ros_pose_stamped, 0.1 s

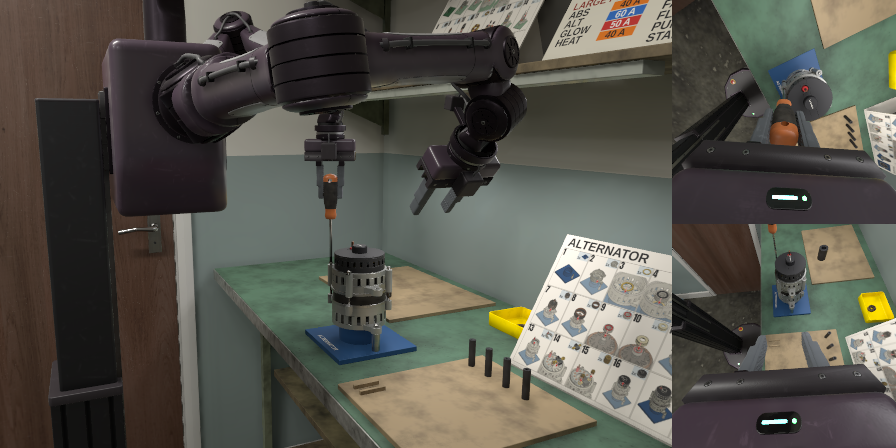R 426 -276 366, 1 71 -71, 100 -1 0, 50. L 414 113 344, 0 0 -100, 87 -49 0, 31. Base. Camera -93 -1052 494, 40 90 -17, 91 -41 0
right_pose: {position: {x: 0.4263, y: -0.2760, z: 0.3658}, orientation: {x: -0.655, y: -0.651, z: -0.272, w: 0.269}}
right_gripper: {position: 0.0498}
left_pose: {position: {x: 0.4141, y: 0.1135, z: 0.3442}, orientation: {x: 0.863, y: 0.506, z: 0.001, w: 0.001}}
left_gripper: {position: 0.0314}
base: {forward: 0.0000, left: 0.0000, turn_left: 0.000}

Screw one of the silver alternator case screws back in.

right_pose: {position: {x: 0.4269, y: -0.2759, z: 0.3656}, orientation: {x: -0.656, y: -0.651, z: -0.272, w: 0.269}}
left_pose: {position: {x: 0.4139, y: 0.1147, z: 0.3397}, orientation: {x: 0.962, y: 0.274, z: 0.001, w: 0.001}}
left_gripper: {position: 0.0232}
base: {forward: -0.0001, left: -0.0002, turn_left: 0.000}
